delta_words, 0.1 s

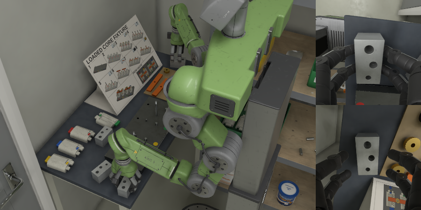R 76 1294 1673, 0 100 -1, -18 -1 -98, 61, tips 18 -39 146, 18 38 147, -18 38 147, -18 -38 147. L -146 1327 914, 0 100 0, -93 0 37, 33, tips 18 24 146, 18 -25 146, -18 -25 146, -18 25 146. Base. Camera 1355, -1 70 71, 100 2 0

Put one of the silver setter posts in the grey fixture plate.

R right 0 open 1t500500500i500500500m500500500r500500500 L right 1 up 9 away 1 ccw 1 close 15t500475490i500534485m500534485r500465484 B500500500
